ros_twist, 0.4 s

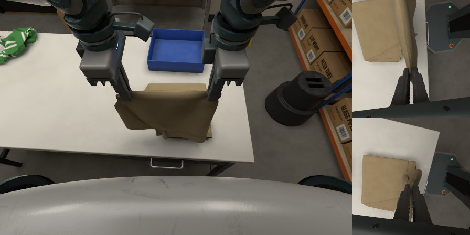R 371 -94 1096, 0 0 -100, -100 -1 0, 7. L 370 131 1096, 0 0 -100, -100 0 0, 7. Base. Head 0 63. Camera 119 0 1457, 45 0 -89, 0 -100 0

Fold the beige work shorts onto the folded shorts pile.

right_twist: {linear: {x: 0.000, y: 0.000, z: 0.000}, angular: {x: 0.00, y: 0.00, z: 0.00}}
right_gripper: {position: 0.005}
left_twist: {linear: {x: 0.000, y: 0.000, z: 0.000}, angular: {x: 0.00, y: 0.00, z: 0.00}}
left_gripper: {position: 0.006}
cmd_vel: {linear: {x: 0.000, y: 0.000}, angular: {z: 0.000}}
head: {pan: 0.00, tilt: 0.00}
